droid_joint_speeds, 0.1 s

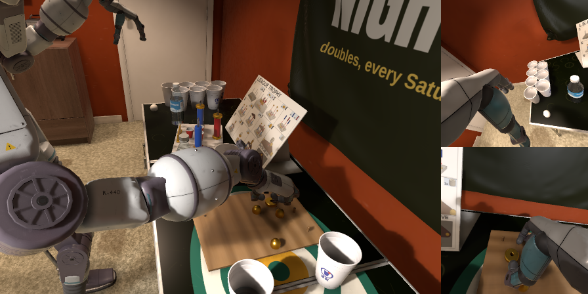R joints 30 41 -44 86 21 -42 67, 705 -265 30, 13 32 -94, 95 -32 2, 29, tips 24 24 133, 25 93 135, 9 55 93. L joints -20 33 53 139 41 -94 22, 314 581 374, 2 2 -100, -87 -50 -3, 119, tips 21 14 152, 30 -130 154, 6 -130 154. Torso joints 566. Base. Camera 333 -846 624, 26 81 -52, 96 -28 5

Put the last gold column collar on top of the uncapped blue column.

[0.00, 0.00, 0.00, 0.00, 0.00, 0.00, 0.00, 0.76, 0.000, 0.000, 0.000, 0.000, 0.000, 0.000, 0.000, 0.000, 0.000, 0.00, 0.00, 0.00, 0.00, 0.00, 0.00, 0.00, 0.00, 0.000, 0.000, 0.000, 0.000, 0.000, 0.000, 0.000, 0.000, 0.000, 0.000, 0.000, 0.000, 0.00]
